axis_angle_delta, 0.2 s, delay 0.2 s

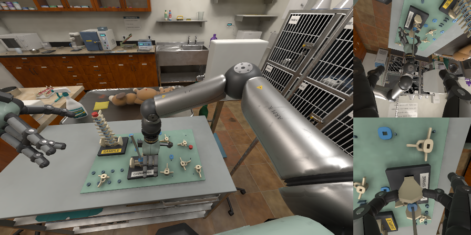R 454 58 86, -7 14 -99, -99 7 8, 40, tips 0 -33 130, 23 78 145, 0 25 131, -23 83 143. L 417 259 392, 16 -68 -72, 97 24 -1, 113, tips 0 66 145, 23 -100 132, 0 -65 147, -23 -103 129. Base. Camera 137 -12 636, 73 -14 -67, -18 -98 0

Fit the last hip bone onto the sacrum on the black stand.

right position: -0.1 0.1 -1.5; rotation: -0.14 0.13 0.98 0.5; gripper: 2.6; thumb: 0.0 0.5 -0.1; index: 0.0 0.0 0.0; middle: 0.0 -1.0 -0.4; ring: 0.0 0.5 -0.4
left position: 0.0 0.0 0.0; gripper: 8.9; thumb: 0.0 -1.1 -0.1; index: 0.0 -0.3 -0.3; middle: 0.0 1.6 -0.1; ring: 0.0 0.0 0.0
base: 0.0 0.0 0.0
